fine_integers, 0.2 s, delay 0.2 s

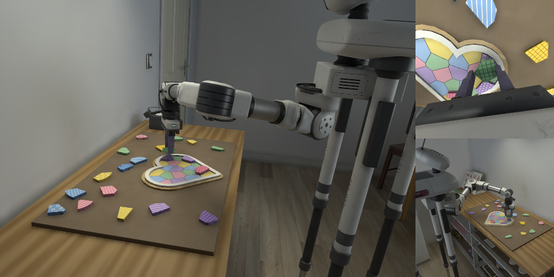R 729 -98 895, 1 0 -100, 47 -88 0, 46. Base. Camera 439 975 1332, 12 -94 -33, -99 -16 7
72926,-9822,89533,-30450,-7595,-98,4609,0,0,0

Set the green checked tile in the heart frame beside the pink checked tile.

65259,-3089,88535,-31339,-1457,76,4021,-7,3,0
